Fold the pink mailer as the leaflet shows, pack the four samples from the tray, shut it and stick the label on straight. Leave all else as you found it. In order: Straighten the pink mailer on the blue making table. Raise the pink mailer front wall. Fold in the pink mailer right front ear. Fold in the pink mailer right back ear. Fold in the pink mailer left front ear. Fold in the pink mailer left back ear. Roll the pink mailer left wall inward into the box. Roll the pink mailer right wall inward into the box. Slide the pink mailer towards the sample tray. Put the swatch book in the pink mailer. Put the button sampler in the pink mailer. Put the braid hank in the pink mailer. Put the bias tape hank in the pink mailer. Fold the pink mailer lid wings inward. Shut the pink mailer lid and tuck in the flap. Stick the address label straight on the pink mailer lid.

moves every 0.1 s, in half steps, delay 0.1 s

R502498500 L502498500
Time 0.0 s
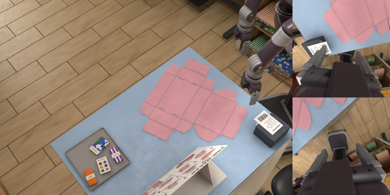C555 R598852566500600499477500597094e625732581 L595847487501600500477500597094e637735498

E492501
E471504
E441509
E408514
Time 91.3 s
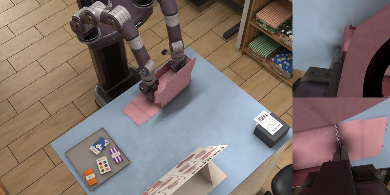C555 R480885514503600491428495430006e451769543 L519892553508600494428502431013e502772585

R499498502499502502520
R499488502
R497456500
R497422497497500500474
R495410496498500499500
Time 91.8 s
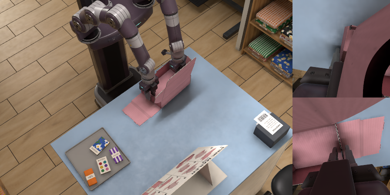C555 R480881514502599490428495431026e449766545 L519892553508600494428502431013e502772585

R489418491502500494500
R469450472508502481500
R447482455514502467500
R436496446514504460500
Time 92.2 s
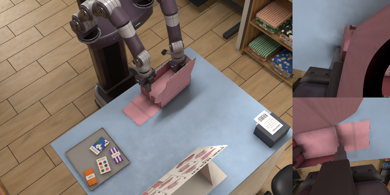C555 R477865511510599492427501431000e440755547 L519892553508600494428502431013e502772585

R435494443511504458500 L500506503
R438496443510504459500 L502492504503500500500
R441502445510504462500 L502476504500500500500
R442518448508504465500 L500462503497500503500
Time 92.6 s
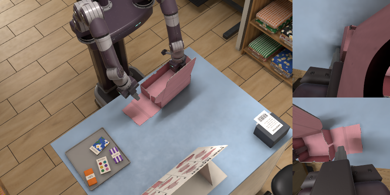C555 R463864498539592500430530435000e423756536 L519891554508600495428502431013e502771585

R440532450507506469500 L497456503496500505500
R442538451506508474500 L499458502
R448536456505506478500 L500466503
R469524472501504486500 L502480501
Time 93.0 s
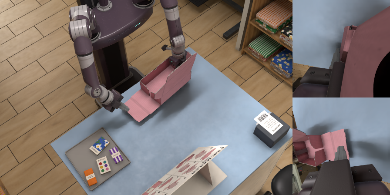C555 R450870486560580504437550440000e409768523 L519883554506600493428499431013e501765589

R491508492 L500492503
hold
hold
R500498503
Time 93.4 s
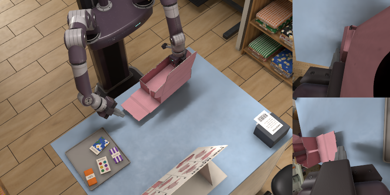C555 R446873482565576503440554442000e405773520 L519880554506600493428500431013e501763590

hold
R507512508502500501500
R519536521
R529552528500498500500
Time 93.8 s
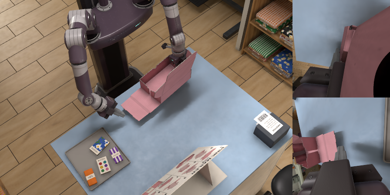C555 R447874482565576503439554442000e405774519 L519880554506600493428500431013e500763590

R529554528
R523538526500500500500
R517512521
R512494517 L499504502
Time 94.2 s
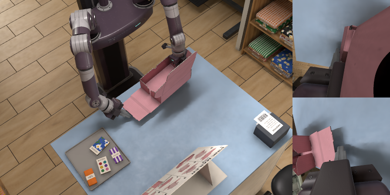C555 R452885487565576504440554442000e409781517 L519880554506600493428500431013e500763590

R508486512 L499516502
R507484508 L499528502
R508486506 L500536500
R508488509 L502536501
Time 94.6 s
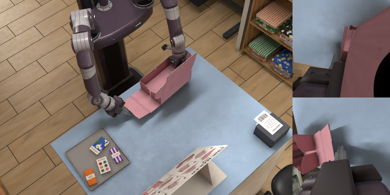C555 R454884490565576504440554442000e411779519 L519884554506600493428499431013e501766589

R510488513 L500532503
R512484514 L500526503
R510480513 L500518503
R514468514 L499510504
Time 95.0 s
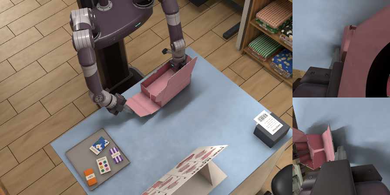C555 R456881492565576504440554442000e412776520 L519891553505600493428499431013e503771586

R521458519 L499510504
R527452524500500500525
R529454528
R529464528500500500540
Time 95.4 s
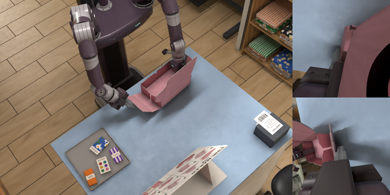C555 R460873495565576504439554442003e414769525 L519892553506600492428499431013e503772585

R527476524500500500535
R528488525501500498540
R533496532501498498534
R540502540502496504500
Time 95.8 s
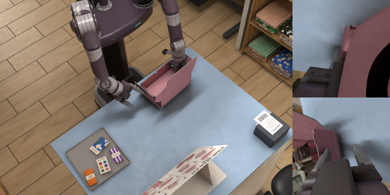C555 R466868501565576504439554442083e418764530 L519892553506600492428499431013e503772585

R545502546502494510500
R546504545503492513500
R540512540506492512500
R534516535510492510500
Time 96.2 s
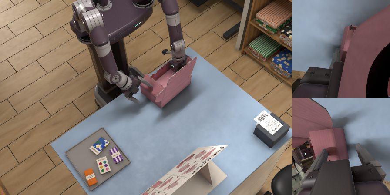C555 R475869510560580507438551440093e426762535 L519892553505600492428498431013e503772585

R535514533510492510500
R532510531503492515483
R522508523495492522500
R512512514489494527474
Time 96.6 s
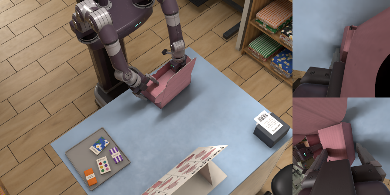C555 R483872517551585515437549440088e434763537 L519892553506600493428500431013e503772585

R505516504483496530500
R503522500482496532496
R500526497482496532500
R498528496485498529496
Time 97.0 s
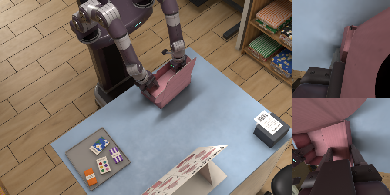C555 R484875519531595507431527433058e441762541 L519892553506600493428500431013e503772585

R497528495487498528500
R494530495488498524494
R494530495489500517500
R495530496491500511497
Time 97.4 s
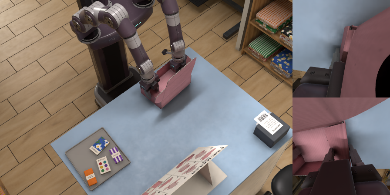C555 R483882518510599498429506430049e449766543 L519892553506600493428500431013e503772585

R497526497
R497518500
R497508500
hold
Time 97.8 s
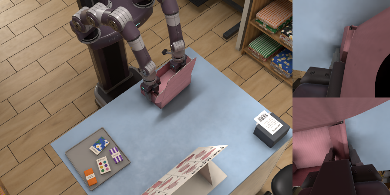C555 R483887517506600495429500430046e452771543 L519892553506600493428500431013e503772585

hold
R499500502498500499497
R499500502498500499497
hold
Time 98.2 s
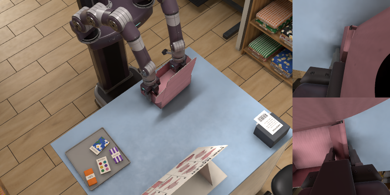C555 R483887517506600494428500430043e452771543 L519892553506600493428500431013e503772585

R500498500
hold
hold
hold
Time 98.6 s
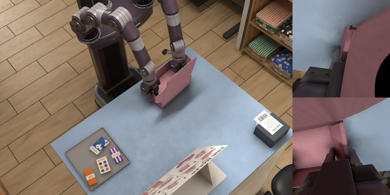C555 R483887517506600494428500430043e452771543 L519892553506600493428500431013e503772585

hold
R498496499
R498492496499502502493
R495490493497502503500
R495490493495500506490
R494492495495500506500
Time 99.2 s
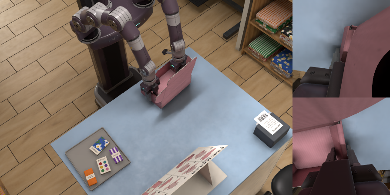C555 R482886516505600493428499431036e452770543 L519892554506600493428499431013e503772585

R494496495496500505490
R491498492496500505490
R489500491
R491500492
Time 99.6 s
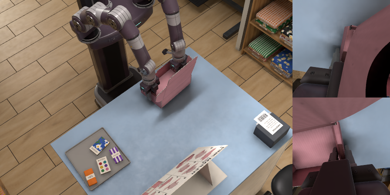C555 R481885515503600492428497431023e451769543 L519892554506600492428499430013e503772585

hold
R495500496496498502490
R497500497497500503490
R498500499497500503492
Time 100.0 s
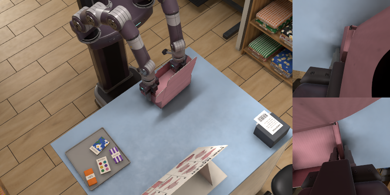C555 R480885514503600491428496431016e451769543 L519892553506600493428499430013e503772585

R500498500499500502493
R500498500499500502493
R500500500499500502493
hold
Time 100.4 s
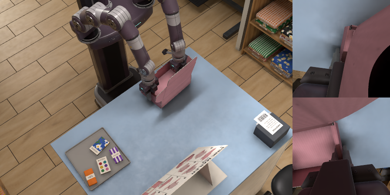C555 R480885514503600491428496431013e451769543 L519892553506600492428499431013e503772585

hold
R498500499495500503506
R497502500493500505500
R497506500
